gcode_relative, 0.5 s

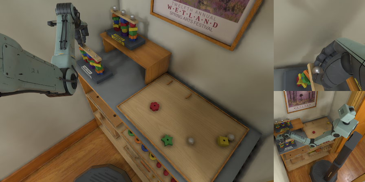R 671 348 176, 2 2 -100, 89 45 3, 18, tips 19 38 148, 31 75 150, 8 75 149, -13 50 68. Base. Camera 55 -283 678, 59 25 -76, 39 -92 0

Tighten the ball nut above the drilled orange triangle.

G91 G1 X-0.1 Y0.5 Z0.0 A0.2 B0.1 C-31.5 S3.5
M100 (thumb) 0.4 -3.1 1.1
M100 (index) 0.3 1.9 0.9
M100 (middle) 0.1 0.9 0.1
M100 (ring) 0.0 1.9 -0.6
